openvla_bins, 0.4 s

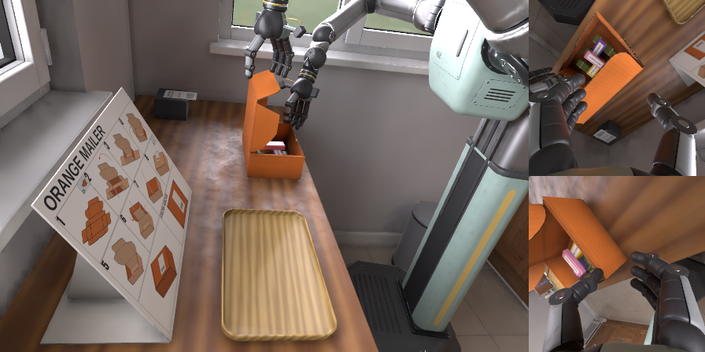R 87 -189 1222, -37 93 0, 40 15 91, 40, tips 0 -29 145, 23 28 147, 0 28 147, -23 28 146. L 1 -274 928, -16 84 51, -70 27 -66, 92, tips 0 55 146, 23 -53 147, 0 -54 147, -23 -54 147. Base. Camera 1336, 12 -85 -52

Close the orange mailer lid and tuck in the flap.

128 128 128 128 128 128 51 128 128 128 128 128 128 128 128 128 128 128 128 124 146 141 129 130 124 185 128 128 128 128 128 128 128 128 128 128 128 128 128 128 128
